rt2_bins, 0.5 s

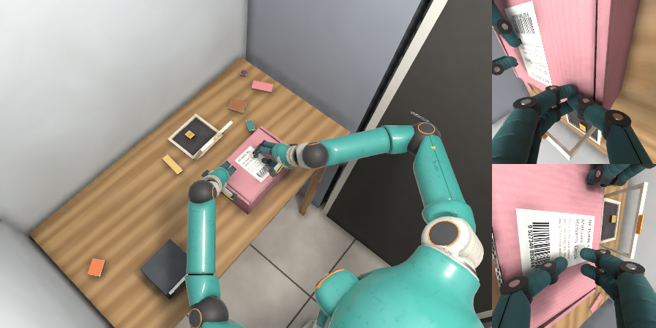R 578 -218 908, 67 12 -74, 73 12 68, 15, tips 0 -17 145, 12 16 147, -12 16 147. L 624 -98 898, 29 -61 -74, 10 79 -61, 0, tips 0 0 144, 12 -7 146, -12 -6 146. Base. Camera 199 283 2023, 31 -35 -88, -71 -70 3

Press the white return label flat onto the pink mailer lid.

0 169 140 129 128 128 128 206 128 128 128 128 128 128 128 128 128 128 128 128 128 128 128 255 128 128 128 128 128 128 128 128 128 128 128 128
